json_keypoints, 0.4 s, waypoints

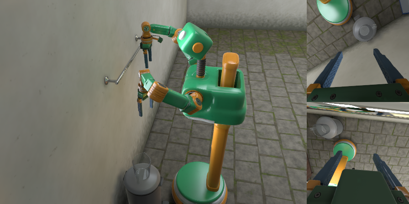R 387 -207 1036, 0 0 -100, 0 -100 0, 80. L 328 112 918, 4 -1 -100, 44 90 1, 80. Camera 4 1103 1770, 22 -76 -61, -97 -23 -6
{"right": {"points": [387.3, -207.2, 1155.9, 387.1, -156.7, 1036.1, 387.3, -256.7, 1035.7]}, "left": {"points": [323.1, 113.2, 1038.2, 349.5, 157.5, 918.8, 305.9, 67.5, 917.7]}}

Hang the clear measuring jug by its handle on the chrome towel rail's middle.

{"right": {"points": [387.4, -206.8, 1155.6, 387.5, -156.5, 1035.7, 387.7, -256.5, 1035.5]}, "left": {"points": [285.2, 143.9, 909.8, 331.8, 172.6, 791.8, 252.2, 112.1, 788.1]}}
